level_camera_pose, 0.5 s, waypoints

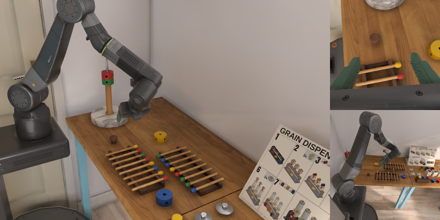R -128 615 1183, -28 74 62, 91 0 41, 82. Camera 800, 1 44 90, 100 -2 0
R468654546472574562591500541082

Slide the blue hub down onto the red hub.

R487669500500574567600500500082
